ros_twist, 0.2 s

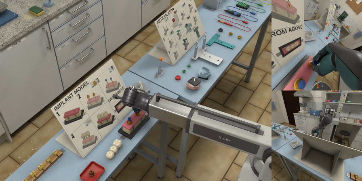R 705 -26 979, 1 1 -100, 10 -100 -1, 9, tips 14 35 122, 23 60 122, 6 58 122, -8 29 64, -17 31 56. Base. Camera 118 890 2227, 38 -59 -71, -84 -54 -1

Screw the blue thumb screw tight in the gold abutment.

twist: {linear: {x: 0.000, y: -0.001, z: -0.001}, angular: {x: 0.00, y: 0.01, z: -1.94}}
gripper: {position: 0.000}
thumb: {thumb_x: 0.000, thumb_y: 0.000, thumb_z: 0.000}
index: {index_x: 0.000, index_y: 0.000, index_z: 0.000}
middle: {middle_x: 0.000, middle_y: 0.000, middle_z: 0.000}
ring: {ring_x: 0.000, ring_y: 0.000, ring_z: 0.000}
little: {little_x: 0.000, little_y: 0.000, little_z: 0.000}
cmd_vel: {linear: {x: 0.000, y: 0.000}, angular: {z: 0.00}}
